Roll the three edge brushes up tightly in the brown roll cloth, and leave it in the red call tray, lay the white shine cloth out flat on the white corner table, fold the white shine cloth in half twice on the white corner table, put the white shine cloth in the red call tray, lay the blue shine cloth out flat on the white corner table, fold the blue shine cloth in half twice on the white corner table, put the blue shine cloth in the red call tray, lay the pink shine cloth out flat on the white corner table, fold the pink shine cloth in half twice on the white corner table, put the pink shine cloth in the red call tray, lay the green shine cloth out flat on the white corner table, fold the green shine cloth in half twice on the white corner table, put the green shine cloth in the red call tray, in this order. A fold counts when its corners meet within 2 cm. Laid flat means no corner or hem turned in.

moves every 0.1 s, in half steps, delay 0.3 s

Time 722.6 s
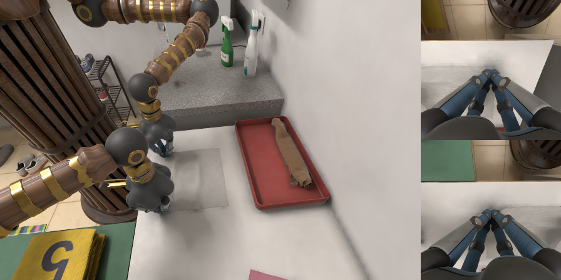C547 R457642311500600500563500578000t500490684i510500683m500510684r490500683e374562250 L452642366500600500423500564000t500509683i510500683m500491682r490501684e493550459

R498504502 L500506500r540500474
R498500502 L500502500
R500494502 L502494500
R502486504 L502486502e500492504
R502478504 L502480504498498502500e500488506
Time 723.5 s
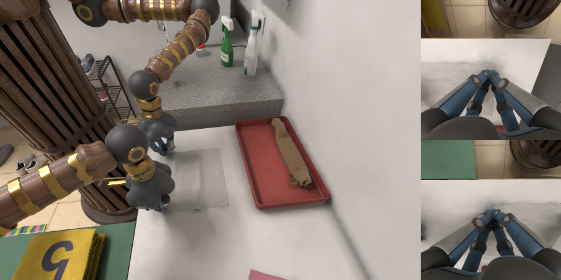C547 R458638311500600500563500578000t500491683i510500683m501510684r492501683e375560250 L453638366499600500422500563000t500508683i510499683m500490681r490500684e493548460

R522468504 L522470504t500495498i496501496m500504498r505500496
R526470504t500503495i496500496m499496495r502499496e529478508 L529468506t500498496m500504497r504500495
R529472506m499497495r502500496 L531470506t500497496
R531474506i496499496m500496495 L531476506t500497495i494500496m500505497
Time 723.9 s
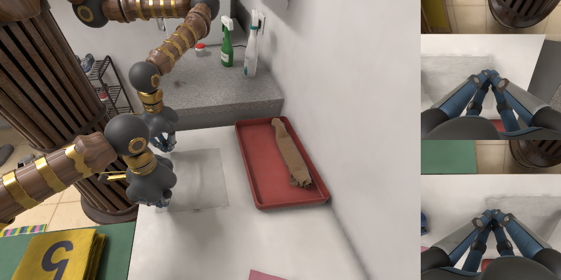C547 R462632312500600500563500578000t500491683i510500683m501510684r492501683e378556250 L456632366499600499422500563000t500509683i510499683m500490682r490500684e494544462

R535478507t500504497r504501496 L533480505
R539482507t500507496i492500495m501491495r508501495 L539482505t500495497i493499496m501506497r508500496
R543484507i491500495r509501495 L543484507t500493497i491499495m500508496r510500495e499486512
R545484506m500490495e539492517 L545486508
